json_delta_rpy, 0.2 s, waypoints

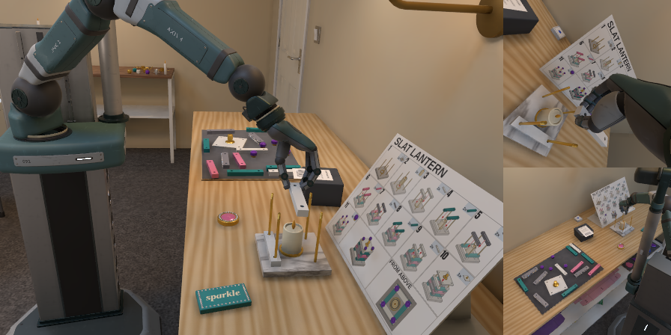R 450 564 184, 28 -7 -96, 23 97 0, 17, tips 14 29 124, 20 60 126, 4 62 125. Base. Camera 1165 250 545, -88 26 -39, 27 96 5

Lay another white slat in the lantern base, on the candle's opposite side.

{"arm": {"position": {"x": -31.7, "y": 52.6, "z": -12.4}, "rotation": {"roll": 0.4, "pitch": 0.3, "yaw": 3.0}, "grip": 0.02, "thumb": {"thumb_x": 1.6, "thumb_y": 18.9, "thumb_z": -5.9}, "index": {"index_x": -0.2, "index_y": -13.5, "index_z": -5.0}, "middle": {"middle_x": 0.3, "middle_y": -5.7, "middle_z": -2.2}}, "base": {"forward": -0.5, "left": 0.0, "turn_left": 0.1}}
